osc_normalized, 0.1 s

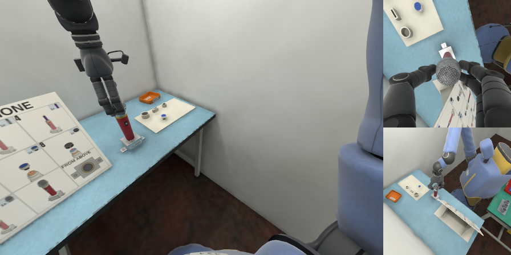R 576 173 963, 0 0 -100, -97 -23 0, 46, tips 0 -34 176, 15 34 178, -15 34 178. Base. Camera 138 -17 1196, 75 -14 -65, -18 -98 0

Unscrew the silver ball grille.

[0.000, 0.000, 0.006, -0.003, 0.012, 0.318, 0.59, 0.000, 0.000, 0.000, 0.000, 0.000, 0.000, 0.000, 0.000, 0.000, 0.000, 0.000, 0.000]
